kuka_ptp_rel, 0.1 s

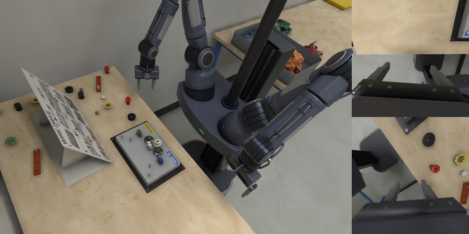R joints 0 13 -17 136 -31 29 -55, 290 -280 950, 0 1 -100, 91 -41 0, 58. L joints -10 -5 -35 138 -32 42 -2, 241 330 994, 0 0 -100, 0 -100 0, 110. Torso joints 583. Base. Camera 726 474 1791, -43 -48 -77, -84 52 15

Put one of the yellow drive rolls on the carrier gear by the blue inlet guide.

R: PTP_REL {A1 0.40, A2 -0.20, A3 -0.12, A4 -0.02, A5 0.08, A6 0.02, A7 -0.63}
